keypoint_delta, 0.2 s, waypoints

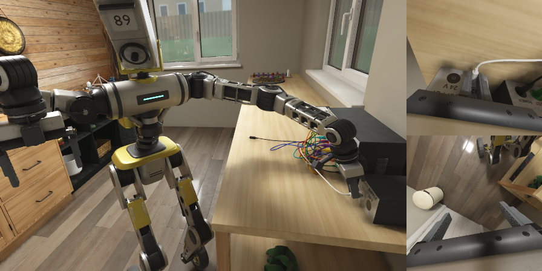R -357 247 443, 0 100 0, 83 0 56, 110. L 433 465 593, 32 95 -7, 20 0 98, 12. Base. Camera 507, -2 38 92, 100 6 0

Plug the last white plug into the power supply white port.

R501500499499500501499501501 L502500499499499487504499511 B500500500
